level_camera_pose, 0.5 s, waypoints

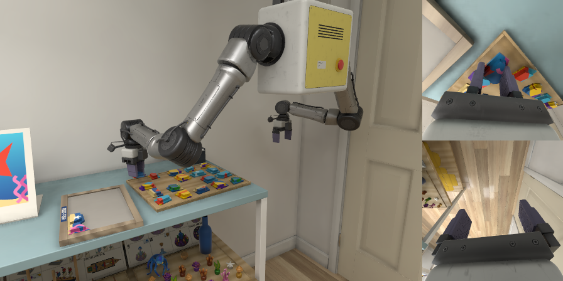R 381 347 1493, 0 100 0, 77 0 64, 94. L -305 368 1055, 0 100 0, 39 0 92, 31. Base. Camera 1287, 0 23 97, 100 2 0
R595587623500600500577500564094 L424592514500600500539500592031 B500500500

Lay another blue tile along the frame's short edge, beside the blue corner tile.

L420590488500600500449500586027
